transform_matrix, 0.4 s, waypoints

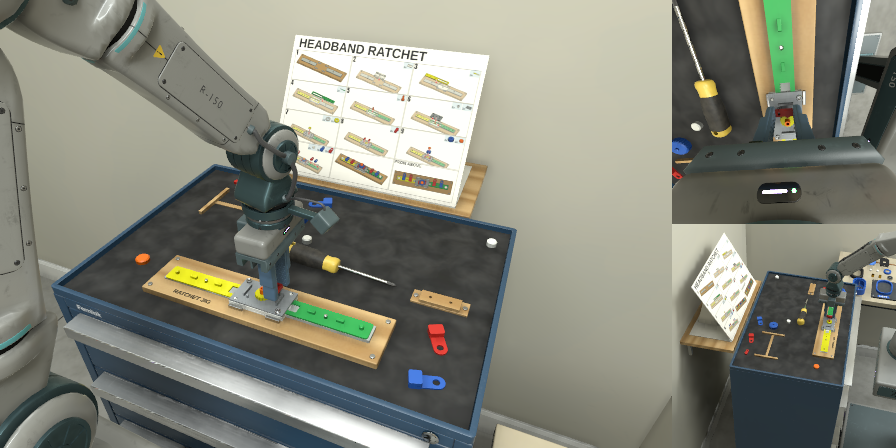R 412 -56 53, 1 0 -100, -100 -4 -1, 25. Base. Camera -39 -368 538, 74 35 -57, 43 -90 0
matrix: 0.037 -0.999 0.007 0.412 -0.999 -0.037 -0.001 -0.056 0.001 -0.007 -1.000 0.053; gripper: 0.025
base: 0.000 0.000 0.000

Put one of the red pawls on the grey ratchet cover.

matrix: 0.040 -0.999 0.007 0.412 -0.999 -0.040 -0.001 -0.056 0.001 -0.007 -1.000 0.051; gripper: 0.000
